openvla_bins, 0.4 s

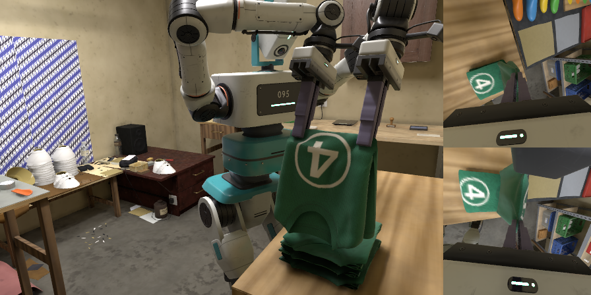R 169 -32 653, -23 97 -6, -64 -20 -74, 7. L 267 -13 563, -23 97 -6, -64 -20 -74, 6. Base. Camera 1212, -4 -97 -24

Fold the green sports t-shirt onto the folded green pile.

114 137 108 113 114 136 10 119 136 113 113 112 138 8 128 128 128
